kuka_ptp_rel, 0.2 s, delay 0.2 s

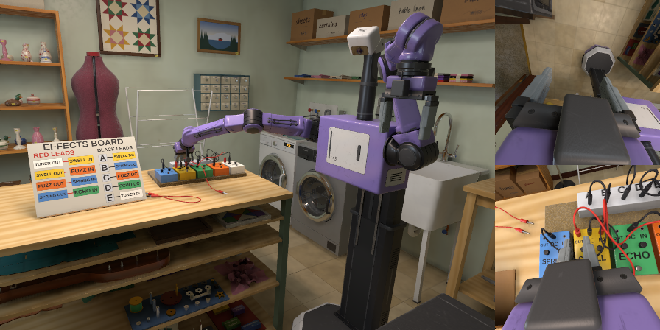R joints 101 15 -58 52 30 -39 64, 539 -759 988, 4 -73 -68, -100 -5 0, 22. L joints 170 -20 -47 93 59 -115 -6, 384 394 1303, 0 0 -100, 0 -100 0, 94. Torso joints 774. Base. Camera 1085 863 1413, -50 -83 -26, -86 50 3

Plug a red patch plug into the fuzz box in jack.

R: PTP_REL {A1 9.87, A2 2.53, A3 4.02, A4 1.85, A5 2.25, A6 -11.67, A7 -5.35}
R: GRIP(25.4)
L: PTP_REL {A1 -0.06, A2 0.04, A3 0.02, A4 -0.10, A5 0.03, A6 -0.04, A7 0.07}
